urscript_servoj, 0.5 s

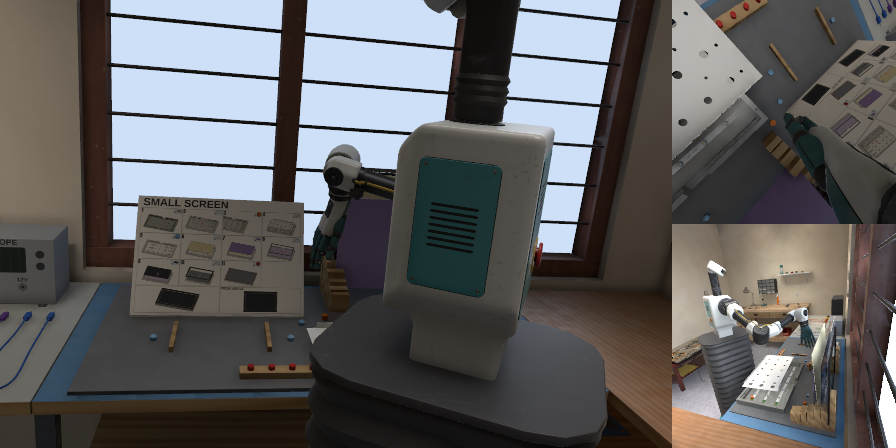R joints 6 66 104 55 -100 -30, 343 -561 1022, -41 -55 -73, 64 40 -66, 29, tips 55 104 74, 27 143 97, 4 154 102, -18 145 98, -39 122 85. Torso joints 417. Base. Camera -129 742 1433, 36 -90 -25, -92 -39 8
servoj([0.1082, 1.1460, 1.8148, 0.9622, -1.7496, -0.5318])
rq_move(177)
set_thumb([0.055, 0.104, 0.074])
set_index([0.027, 0.143, 0.097])
set_middle([0.004, 0.154, 0.102])
set_ring([-0.018, 0.145, 0.098])
set_little([-0.039, 0.122, 0.085])
set_torso([0.417])
set_base([0.000, 0.000, 0.0000])

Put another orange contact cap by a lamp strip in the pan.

servoj([0.1068, 1.1491, 1.8138, 0.9650, -1.7467, -0.5301])
rq_move(126)
set_thumb([0.078, 0.056, 0.104])
set_index([0.025, 0.123, 0.115])
set_middle([0.005, 0.132, 0.118])
set_ring([-0.016, 0.101, 0.121])
set_little([-0.037, 0.102, 0.100])
set_base([0.000, 0.000, 0.0002])
